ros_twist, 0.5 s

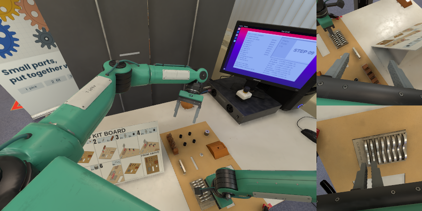R 378 -117 832, 1 0 -100, 73 68 1, 9. L 578 100 1063, -70 0 -71, 0 100 0, 83. Base. Camera 132 34 1566, 65 30 -70, 42 -91 0

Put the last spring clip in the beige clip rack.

right_twist: {linear: {x: -0.001, y: -0.001, z: 0.058}, angular: {x: 0.00, y: 0.00, z: 0.00}}
right_gripper: {position: 0.010}
left_twist: {linear: {x: 0.000, y: 0.000, z: 0.000}, angular: {x: 0.00, y: 0.00, z: 0.00}}
left_gripper: {position: 0.083}
cmd_vel: {linear: {x: 0.000, y: 0.000}, angular: {z: 0.000}}
